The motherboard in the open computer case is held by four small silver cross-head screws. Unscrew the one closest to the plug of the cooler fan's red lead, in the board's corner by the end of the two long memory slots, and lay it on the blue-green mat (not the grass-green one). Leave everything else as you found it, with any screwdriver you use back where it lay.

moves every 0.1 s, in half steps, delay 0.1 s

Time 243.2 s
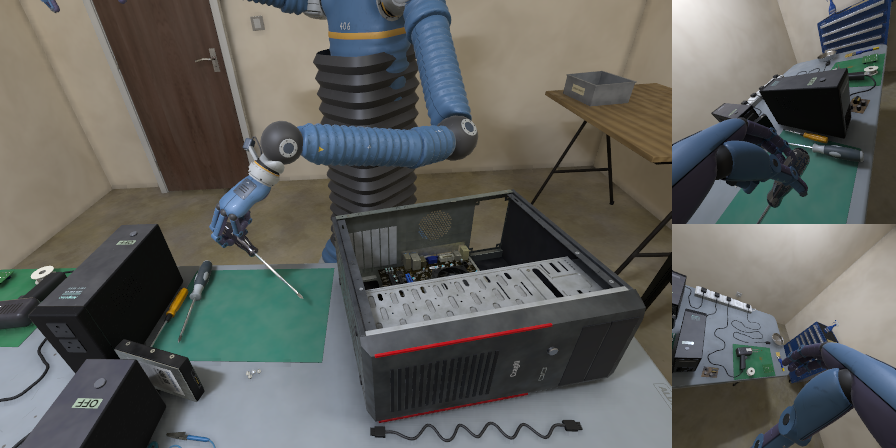C534 R360493489500600500424500435116t515473639i523611642m506611642r489612637e368472626 L431615419476596518565502576028t515479645i523435642m506435642r491464558e566589482

L471578525478500471500
L475580523478500471500
L480574519477500470500e449508510
L481566515477500470500e449504507
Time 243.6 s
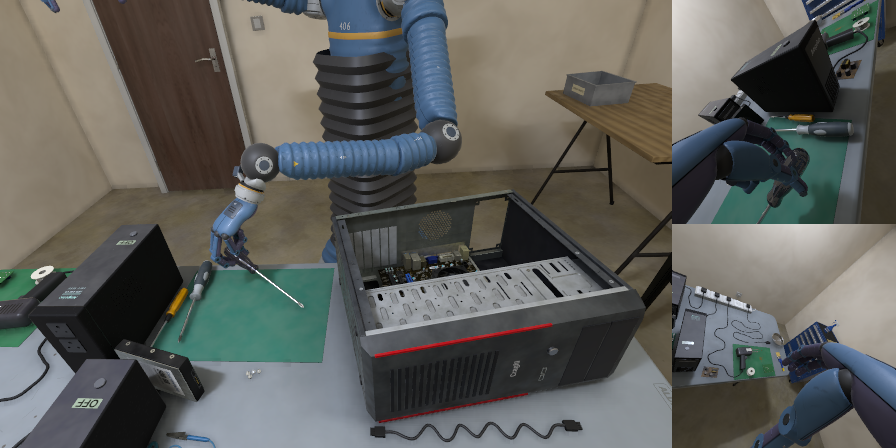C534 R359493490500600500424500435116t515473639i523611642m506611642r489612637e368472626 L427633423498600504566499575028t515479645i523435642m506435642r491464558e557592484

L485558514478500471500
L490548510480500475500
L496530507485500481500
L497516506492500488500
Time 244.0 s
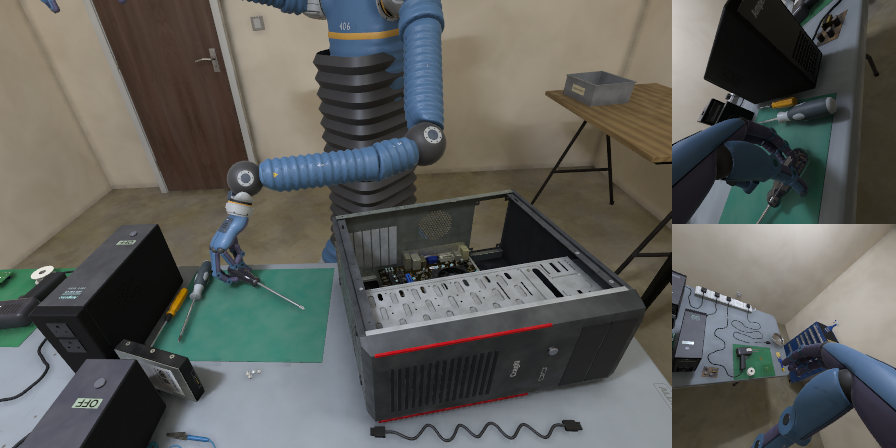C534 R359493489500600500424500435116t515473639i523611642m506611642r489612637e368472625 L425645424518598489565497576028t515479645i523435642m506436641r491464558e549593486

L501510504495500494500
hold
L501510501501500499500t502477499
hold
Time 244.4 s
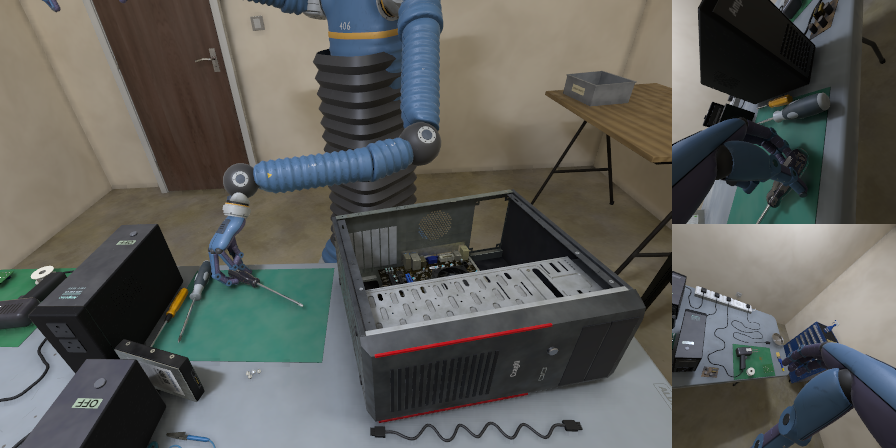C534 R360493490500600500424500435116t515473639i523611642m506611642r489612637e368472625 L425645424521597485565498576029t514479645i523435642m506436641r491464558e547593486

L503508503
Lt501483500i499508498m500508497
Lt500495500i500502499m500502499
Lt500501500i500499500m500499500
